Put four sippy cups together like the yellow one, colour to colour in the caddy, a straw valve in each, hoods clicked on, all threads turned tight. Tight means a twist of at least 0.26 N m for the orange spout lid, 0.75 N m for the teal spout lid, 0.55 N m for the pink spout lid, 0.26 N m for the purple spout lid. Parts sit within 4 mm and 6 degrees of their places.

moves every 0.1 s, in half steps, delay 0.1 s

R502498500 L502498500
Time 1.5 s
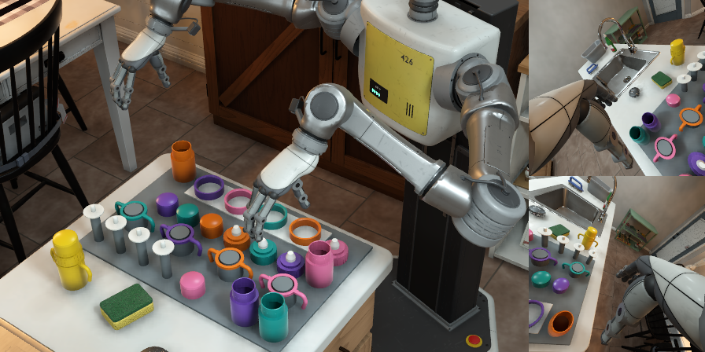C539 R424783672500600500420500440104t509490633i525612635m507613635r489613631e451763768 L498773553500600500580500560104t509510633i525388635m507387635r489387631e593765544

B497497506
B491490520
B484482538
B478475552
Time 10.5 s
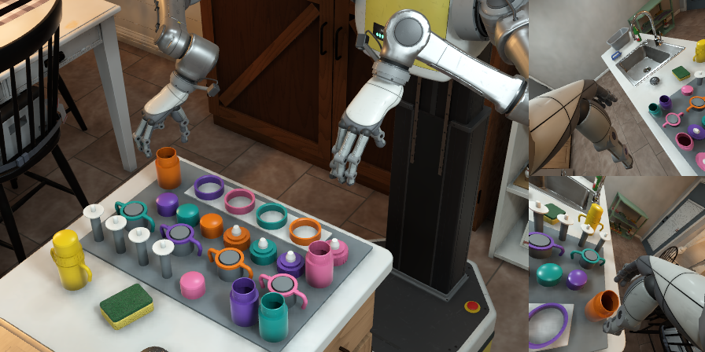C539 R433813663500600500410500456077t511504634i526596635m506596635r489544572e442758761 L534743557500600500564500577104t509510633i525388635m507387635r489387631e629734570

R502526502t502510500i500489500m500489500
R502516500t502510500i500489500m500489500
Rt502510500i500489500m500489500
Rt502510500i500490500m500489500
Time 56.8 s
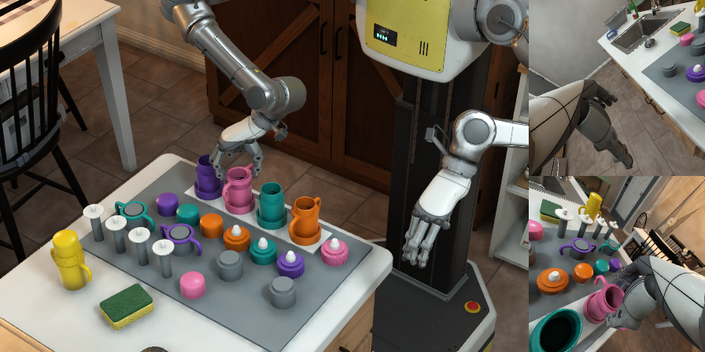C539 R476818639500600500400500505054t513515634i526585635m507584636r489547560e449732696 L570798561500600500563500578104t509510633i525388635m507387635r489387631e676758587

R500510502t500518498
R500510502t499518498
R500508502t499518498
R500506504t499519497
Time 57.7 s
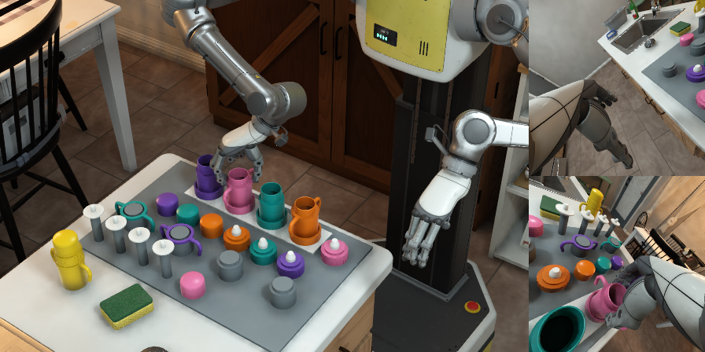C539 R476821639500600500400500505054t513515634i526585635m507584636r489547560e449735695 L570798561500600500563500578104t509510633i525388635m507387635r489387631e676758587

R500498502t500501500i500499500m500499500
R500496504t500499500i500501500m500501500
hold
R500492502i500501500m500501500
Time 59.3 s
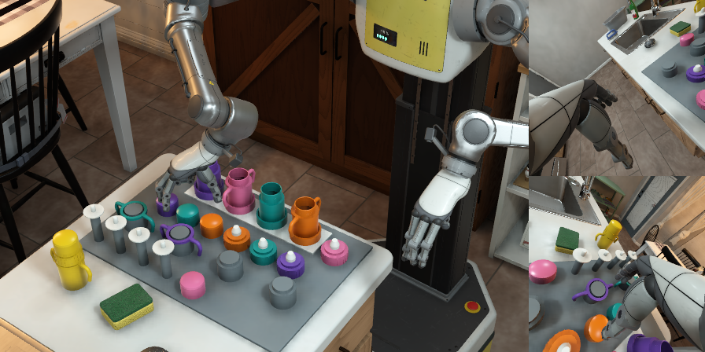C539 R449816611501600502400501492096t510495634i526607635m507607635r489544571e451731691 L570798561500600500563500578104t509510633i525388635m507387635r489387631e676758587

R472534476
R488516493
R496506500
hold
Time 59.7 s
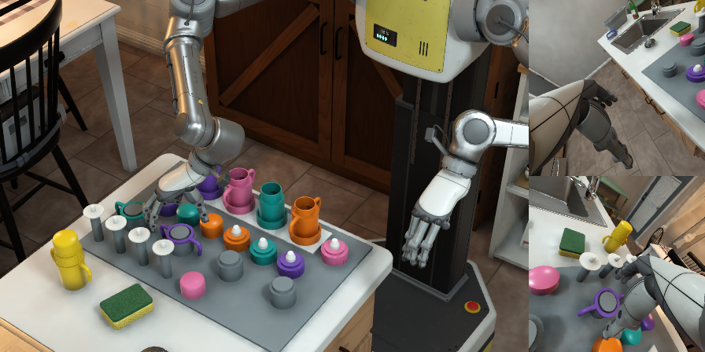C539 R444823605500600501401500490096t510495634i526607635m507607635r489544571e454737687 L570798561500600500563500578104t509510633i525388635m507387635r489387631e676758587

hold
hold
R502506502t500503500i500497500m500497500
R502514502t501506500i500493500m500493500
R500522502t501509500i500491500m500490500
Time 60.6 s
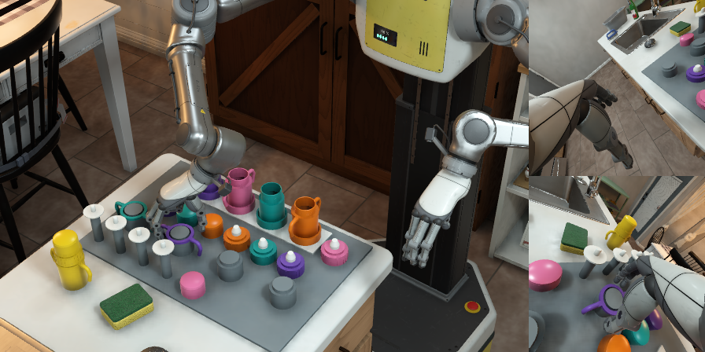C539 R444829605500600500401500490070t512508634i526593636m507593635r489544571e455741686 L570798561500600500563500578104t509510633i525388635m507387635r489387631e676758587

Rt502510500i500494500m500495500
Rt500499500i500500499m500499500
R500498502t500506499i499498499m500498499r500500499
R500490502t500512499i499494500m500494499r500500497
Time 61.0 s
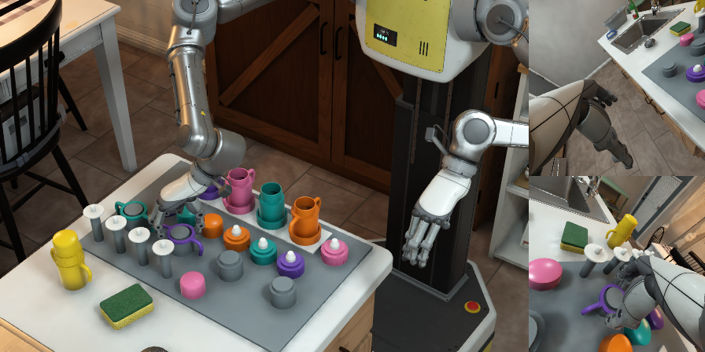C539 R444829605500600500401500490057t513514634i526586635m507586636r489544571e455742686 L570798561500600500563500578104t509510633i525388635m507387635r489387631e676758587

R500478504t501518498i499492500m500492498
R500452506500502500500t501516498r500500497
R503426514500510500500t501518498i499489499m500490498r500500497
R510412535500530500500t501517498r500500497
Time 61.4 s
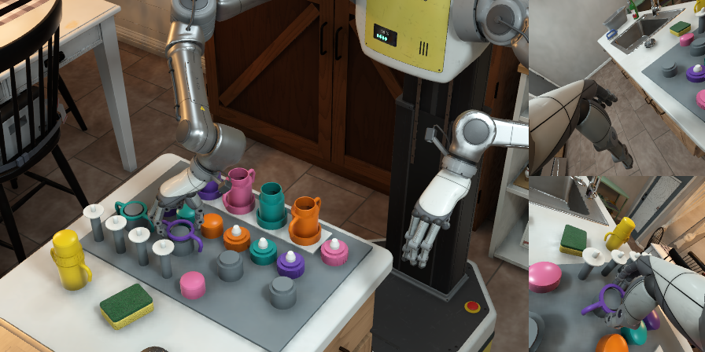C539 R444825605500600500400500490055t513515634i525586636m507585635r489544568e454739687 L570798561500600500563500578104t509510633i525388635m507387635r489387631e676758587

R518410559500554500500t501517498r500500497
R523418583500576498500t501518497r500501497
R526432597500588498500t501518497r500501497e495468512
R528454602502594498500t501518497r500501497e502458502
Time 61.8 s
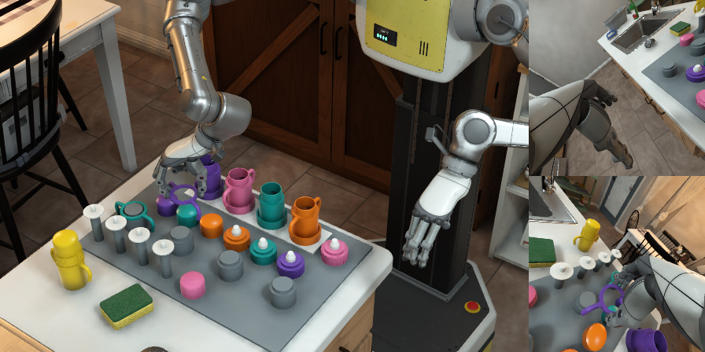C539 R448806616500600499404500527054t513515634i526585636m507585635r489544564e452729690 L570798561500600500563500578104t509510633i525388635m507387635r489387631e676758587

R528472602504596498500t501518498i499491499e506446502
R528486600504594498500t501519498r500501498e504446508
R528494596504590498500t501519498e499454518
R523500585502578498500t501519498r500502499e490480527
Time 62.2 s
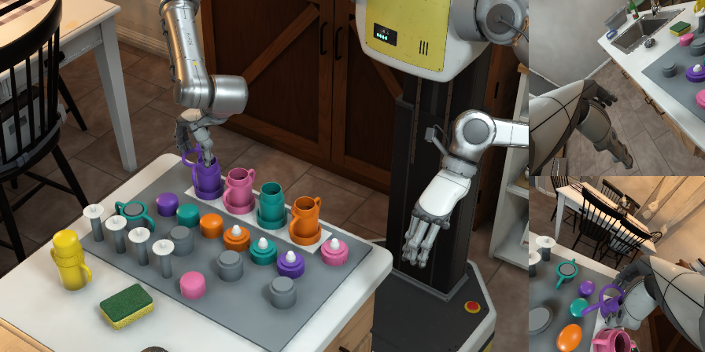C539 R454800637499600498443501582054t513515634i526585636m507585635r489545561e452717693 L570798561500600500563500578104t509510633i525388635m507387635r489387631e676758587

R516506569502562498500t501518497e484504529
R511528545502540498500t501518497
R506548526502522498500t501519497
R503558512502510498500t501518498
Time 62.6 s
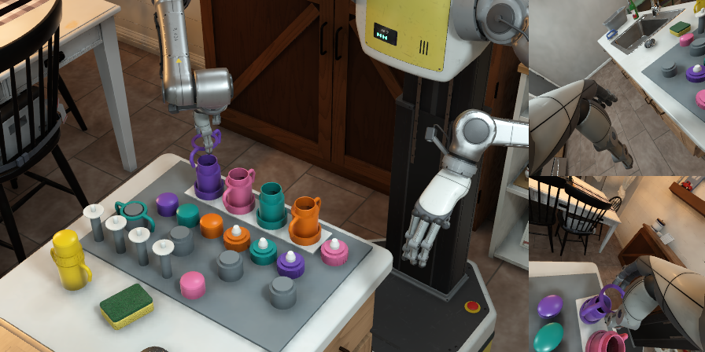C539 R458802651499600499485501599054t513515634i526585636m507585635r489547560e449715700 L570798561500600500563500578104t509510633i525388635m507387635r489387631e676758587

R500554504t501518498
R502536502t501518498
R502518504t501519498
R500506504t501519498
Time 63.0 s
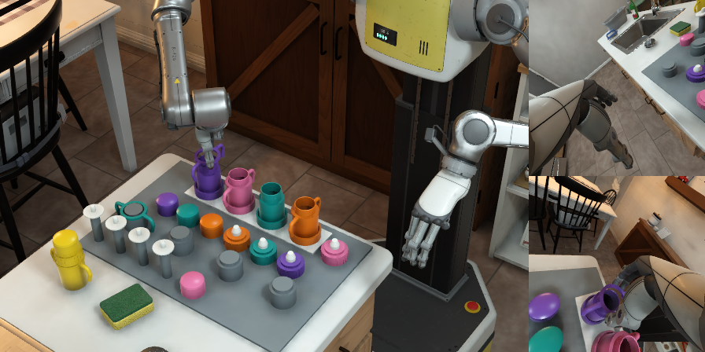C539 R458813652500600500489500599054t513514634i526585636m507585635r489547560e448723698 L570798561500600500563500578104t509510633i525388635m507387635r489387631e676758587

Rt500519498
Rt500519497
Rt500519497
Rt500519497
R498500504500504500500t500518497
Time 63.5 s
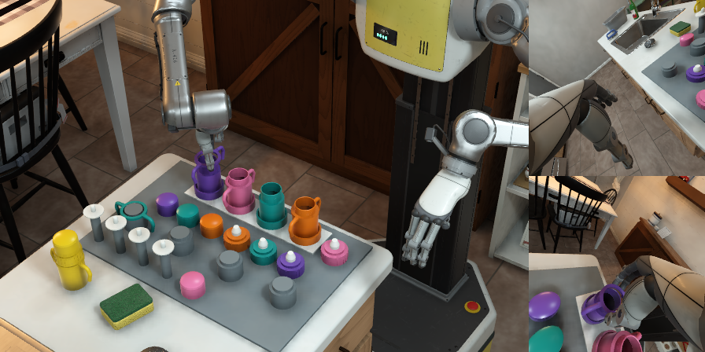C539 R458814652500600500489500599054t513515634i526585636m507585635r489547560e448723698 L570798561500600500563500578104t509510633i525388635m507387635r489387631e676758587

R496504504500506500500t500518497
R496508504t500518497
R500510504t500518498
R500510502t500518498
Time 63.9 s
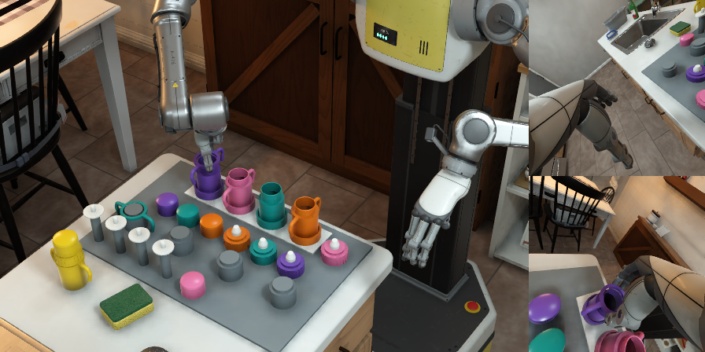C539 R458815653500600500492500600054t513515634i526585636m507585635r489547560e448724698 L570798561500600500563500578104t509510633i525388635m507387635r489387631e676758587

R500510502t500518498
R500510502t500519498i500491499
R500510504t500519498
R500510504t500519498
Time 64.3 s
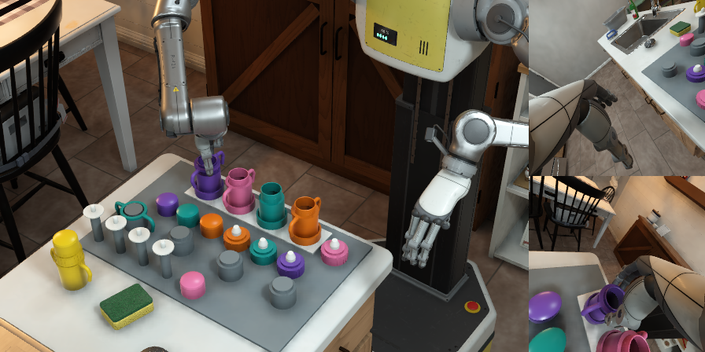C539 R458818652500600500492500600054t513515634i526585636m507585635r489547560e448726698 L570798561500600500563500578104t509510633i525388635m507387635r489387631e676758587

R500510502t500519497
R500510502t500519497
R500510504t500519497
R500506504t500518497
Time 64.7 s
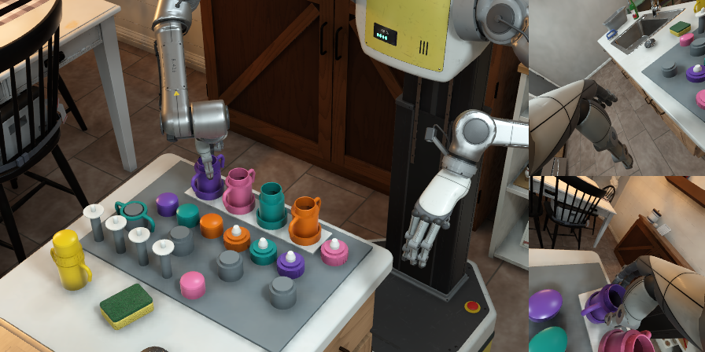C539 R458820652500600500492500600054t513515634i527585636m507585635r489547560e448727697 L570798561500600500563500578104t509510633i525388635m507387635r489387631e676758587

Rt500518497
Rt500518497
Rt500518498
Rt500517498i499492499m500492499
Rt500507500i499496500m500497500
R500498502t500500499i500501500m500501500
Rt500499500
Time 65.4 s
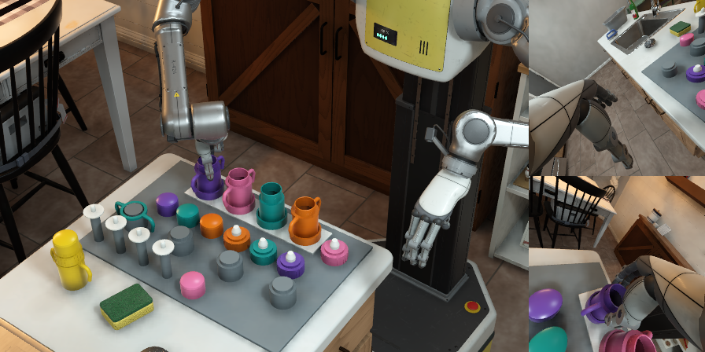C539 R458821652500600500492500600055t513514634i526585636m507585636r489547560e448728697 L570798561500600500563500578104t509510633i525388635m507387635r489387631e676758587

R500496504i500501500
R500488504i500501500m500501500
R500476504t500499500i500502500m500502500
R500460502t499495500i500506500m500506500r500499502
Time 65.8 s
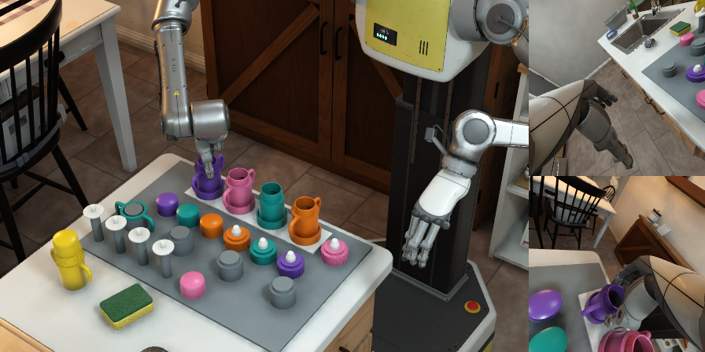C539 R458819652500600500492500600059t512512634i527587636m507587635r489547560e448727697 L570798561500600500563500578104t509510633i525388635m507387635r489387631e676758587

R498446500500496500500t499492500i500509500m500509500r500498505
R483452491500480500500t499491500i499510500m500511500r500499506
R461472478500458500500t499491500i499510500m500511500r500499506
R437488462500434500500t498490500i499510500m500510500r500499505e515478479
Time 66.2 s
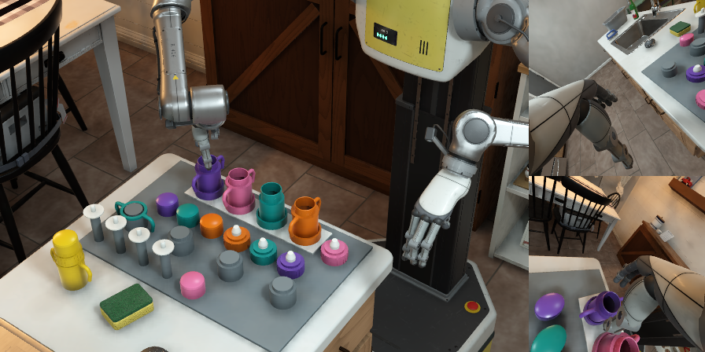C539 R455810651500600500481500598078t511504634i526597636m507597636r489545565e448721699 L570798561500600500563500578104t509510633i525388635m507387635r489387631e676758587

R421496451500414500500i500508500m500508500r500498504e515478479
R412498443500402502500r500499503e509480489
R408500444498398502500e500486504
R408512446498400502500r500500501e493498514
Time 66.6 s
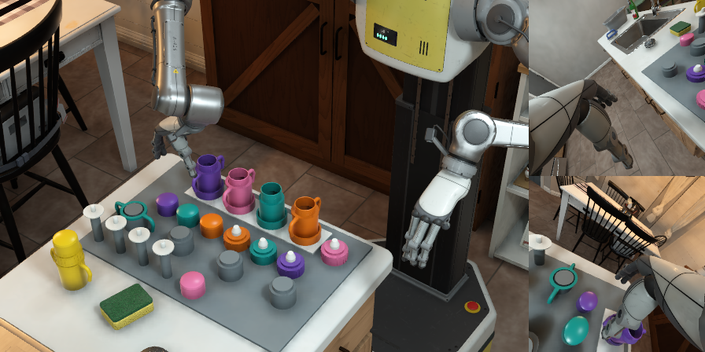C539 R438809639501600501426500567096t509495634i526607636m507607636r489544571e450716696 L570798561500600500563500578104t509510633i525388635m507387635r489387631e676758587

R413532447498404502500e489514517
R423550455496414502500
R438558464496430502500
R458548477496454502500
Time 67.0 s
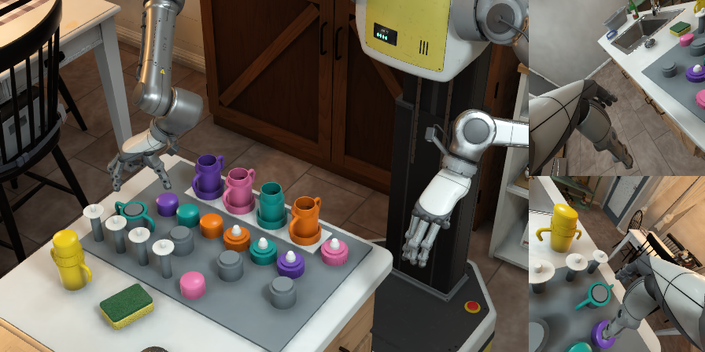C539 R420817628501600501400501507096t509495634i526607636m507607636r489544571e448718700 L570798561500600500563500578104t509510633i525388635m507387635r489387631e676758587

R479530487496476502500
R492512497498490502500
hold
R502500502498498500500
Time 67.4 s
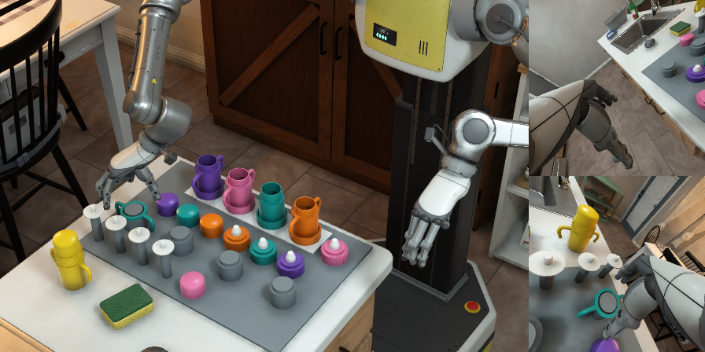C539 R416823625500600501400500491096t509495634i526607636m507607636r489544571e447723701 L570798561500600500563500578104t509510633i525388635m507387635r489387631e676758587

hold
Ri500501500
R500504504t501503500i500497500m500496500
R502512504t501506500i500493500m500493500
